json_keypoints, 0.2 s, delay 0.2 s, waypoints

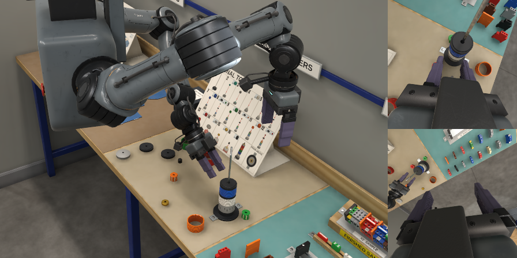R 446 -295 488, 0 0 -100, 0 -100 0, 94. L 407 1 139, 40 -55 -73, -81 -59 0, 40. Base. Camera -47 -1212 1160, 24 80 -55, 96 -28 3
{"right": {"points": [445.7, -295.0, 608.2, 445.9, -237.9, 488.3, 445.8, -351.9, 488.2]}, "left": {"points": [359.4, 66.7, 226.7, 383.2, -16.7, 138.6, 431.6, 18.6, 138.6]}, "base": [0.0, 0.0, 0.000]}

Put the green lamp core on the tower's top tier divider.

{"right": {"points": [446.1, -295.2, 608.3, 446.2, -238.3, 488.3, 446.1, -352.3, 488.4]}, "left": {"points": [413.3, 101.6, 225.6, 412.5, 14.8, 137.5, 469.0, 34.9, 137.6]}, "base": [0.4, -0.2, -0.001]}
